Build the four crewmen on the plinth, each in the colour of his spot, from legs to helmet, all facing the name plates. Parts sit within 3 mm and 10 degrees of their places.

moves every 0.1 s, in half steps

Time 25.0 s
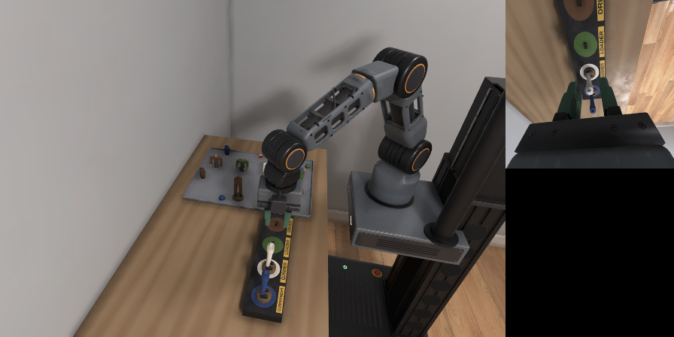C536 R518634382499600500599501488032e584558424

R539488607500486500500
R540496611500488498500
R542502611502488498500
R542506611502488500500
R540510611500488500500
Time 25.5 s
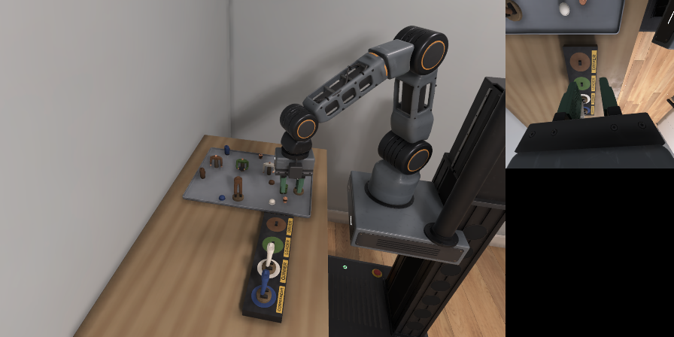C536 R529634412500600500600500500032e599549439

R540514609500490500500
R539518607502490500500
R540520609502488500500
R535522601502486500500
R531524589502486498500
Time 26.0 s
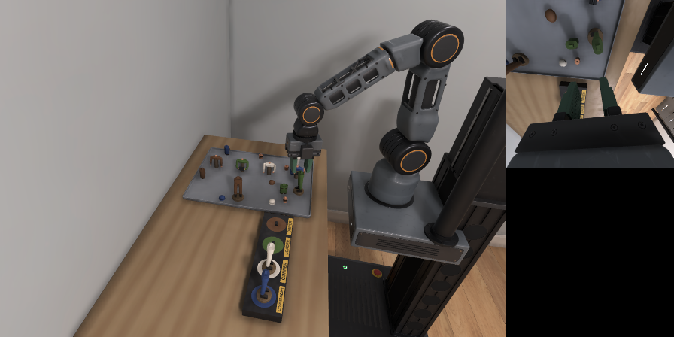C536 R539639441500600500599500512032e612547446

R524526569502488498500
R518528551502492500500
R511526530502494500500
R504522512
R500516504500500500500
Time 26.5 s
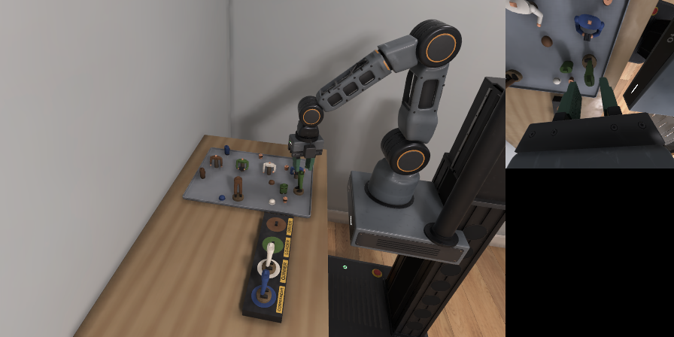C536 R543646451500600501598500518032e612547447

hold
hold
hold
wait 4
R500512500
R500524500
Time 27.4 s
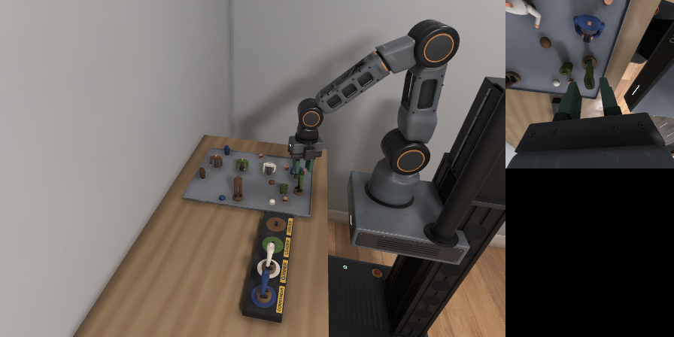C536 R543648451500600500598500517032e610547447

R500530500
R500530500
R500528500
R500524500
R500516500
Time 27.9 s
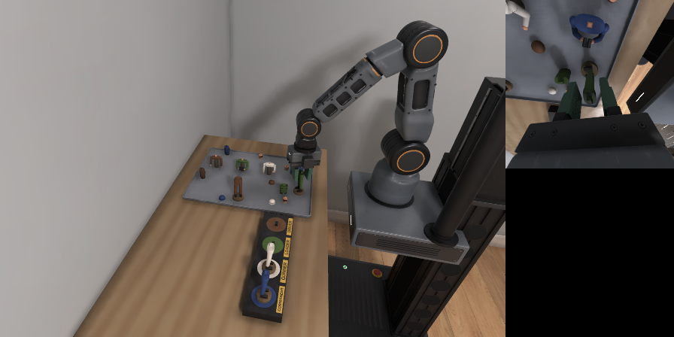C536 R543656451500600500598500517032e604548448

R500508500
hold
hold
R500500500
hold
hold
R500500500500500500468
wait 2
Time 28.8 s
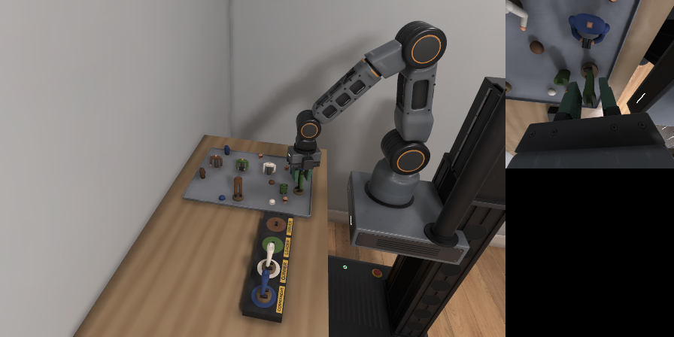C536 R543657451500600500598500517026e603548448

hold
hold
hold
R500490500
R498470498500496500500
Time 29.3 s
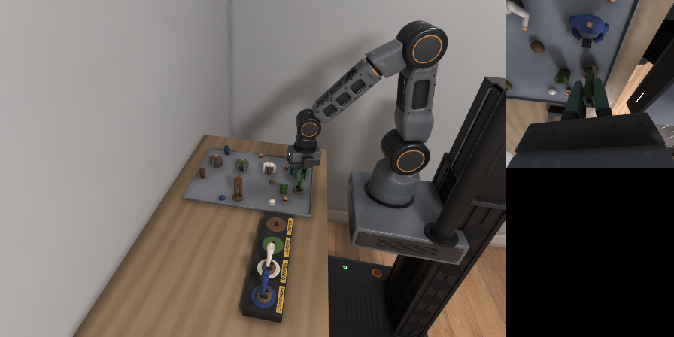C536 R543655451500600500598500518016e604548448

R496456492500484500500
R493452482500466500500
R487458472500452500500
R485466466500442500500
R483472461500436500500
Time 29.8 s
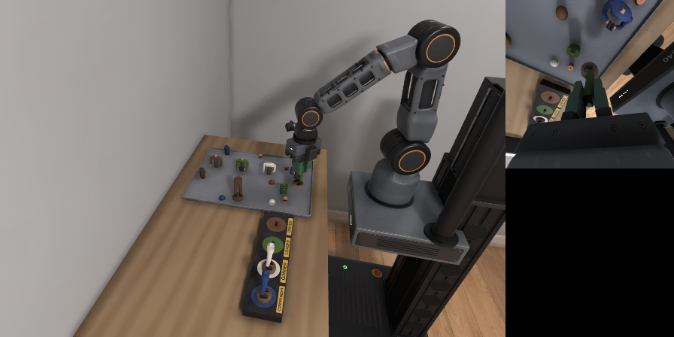C536 R540643444500600501583500556016e610547447

R483476457500436500500
R478480451500438500500
R476482447498436500500
R476484443498436500500
R476486441500438500500
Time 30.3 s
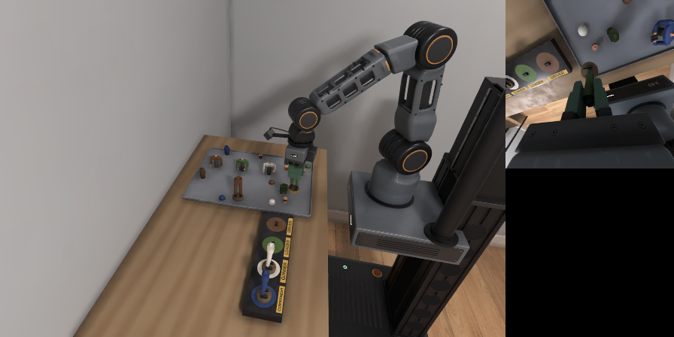C536 R534638429500600501535499594016e607548445

R474490439500436500500
R474492439500438500500
R474494437498438500500
R474498437498436500500
R474500439500436500500
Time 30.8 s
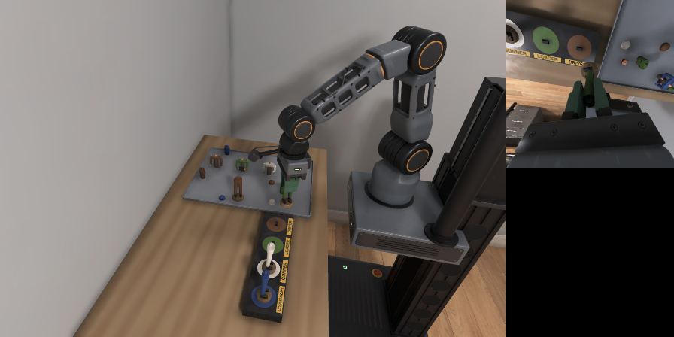C536 R527636412500600501475499597016e599550440

R476502441500436500500
R476504443500438500500
R476508447498438500500
R478510451498436500500
R483512455500436500500
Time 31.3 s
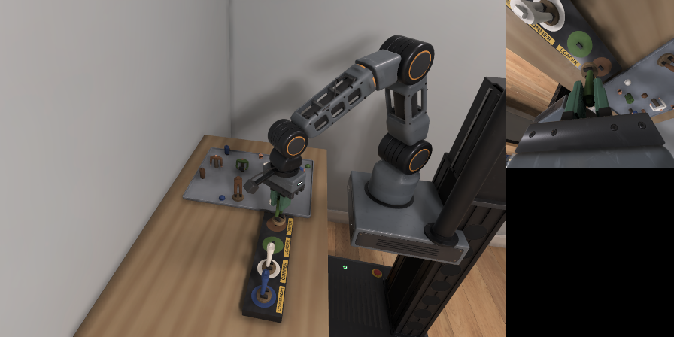C536 R520638396500600501424500565016e590554432

R485514458500438502500
R485514464500442502500
R489516474500452500500
R491522480500460500500
R494524486498472500500
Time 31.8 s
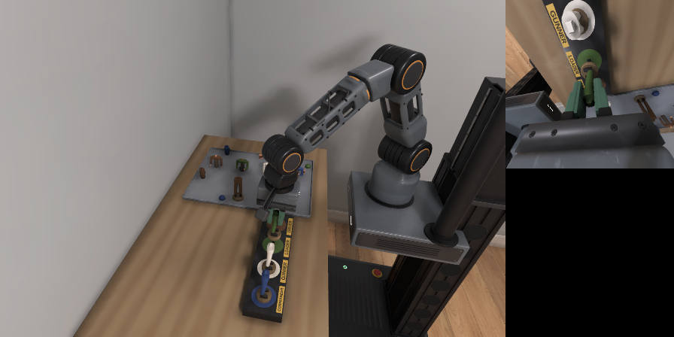C536 R517643388499600501403499522016e584557427

R498522494
R500516500500498500500
R500506500
hold
hold
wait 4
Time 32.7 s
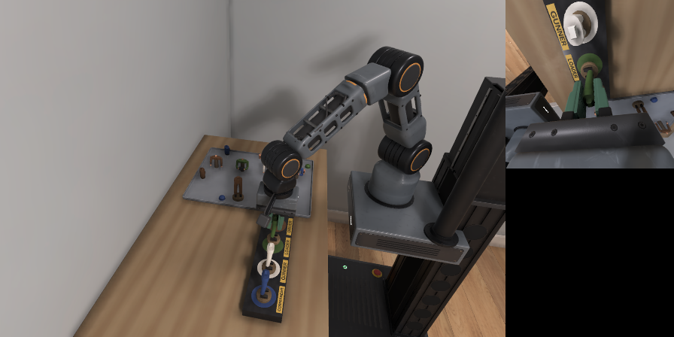C536 R517646388499600500402499520016e582559426

R500506502
R500512502
R500514500
R500514500
R500512500
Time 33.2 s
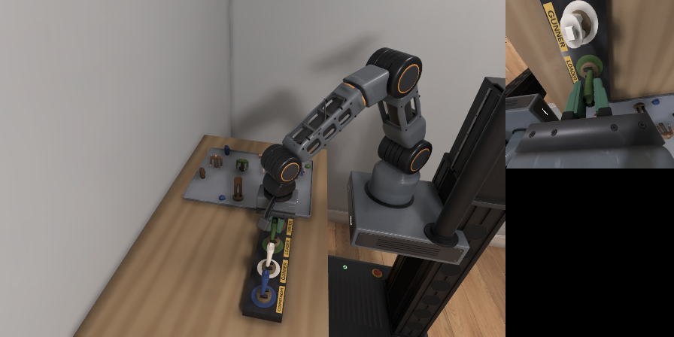C536 R517649388499600500402499520016e581559425

R500510500
R500508500
R500508502
R500506502
R500504500
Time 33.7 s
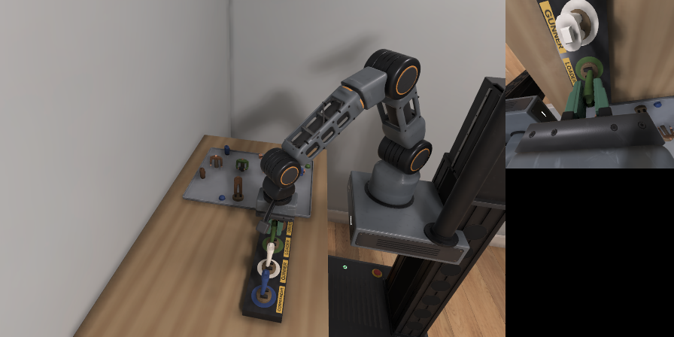C536 R517651388499600500402499520016e581560425

hold
R500502500
hold
hold
R500502500500500500516
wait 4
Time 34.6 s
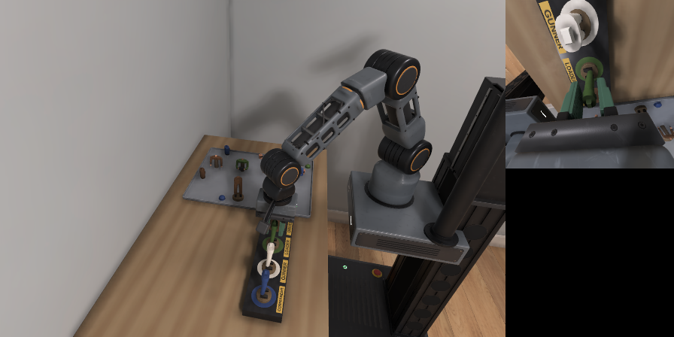C536 R517652388499600501402499520030e581560425

hold
hold
hold
R500488500
R500468500
R498448504500502500500
